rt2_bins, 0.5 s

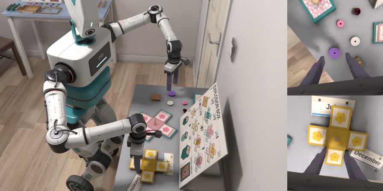R 482 -312 22, -1 0 -100, 25 -97 0, 56. L 463 224 70, 0 0 -100, -17 -98 0, 66. Base. Camera 792 -973 1046, -30 70 -65, 92 39 -1

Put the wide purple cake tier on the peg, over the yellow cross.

0 126 135 159 128 128 128 153 128 128 128 128 128 128 124 128 128 128
